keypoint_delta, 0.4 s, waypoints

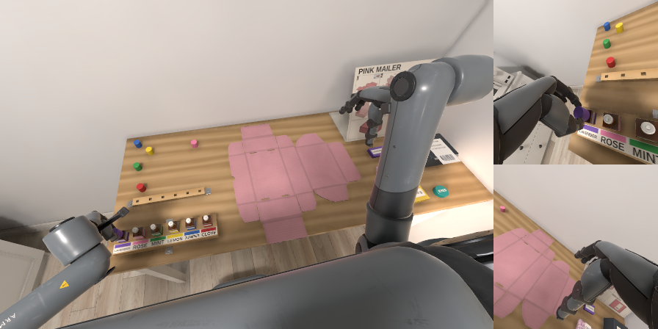R 291 390 387, 0 100 0, -21 0 98, 96, tips 17 -13 122, 29 106 123, 6 107 125, -18 107 121. L -399 620 170, 7 100 -6, 79 -9 -61, 9, tips 15 -28 123, 25 -63 124, 6 -44 67, -13 -40 58. Base. Camera 711, 0 83 56, 100 0 0

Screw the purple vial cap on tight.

R500500500 L507500508463501489506499494t505482495i499517494m500499497r500499499
